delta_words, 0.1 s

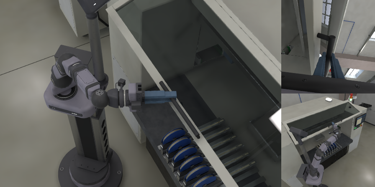R 127 1247 881, 100 -2 3, -1 -100 -1, 16. Camera 2848, 0 81 58, 100 0 0

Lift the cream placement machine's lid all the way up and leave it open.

R right 24 up 51 away 8 tipaway 4 cw 2 tipright 5 close 16
